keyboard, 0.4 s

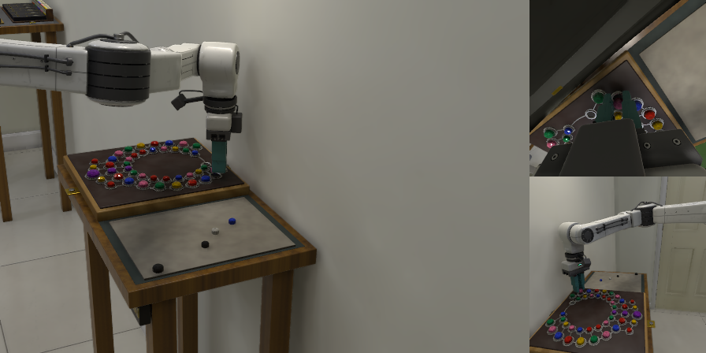R -77 548 1312, 0 100 1, -1 1 -100, 17. Base. Camera 600, 1 40 92, 100 -4 0

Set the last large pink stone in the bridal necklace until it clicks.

> f15 x17
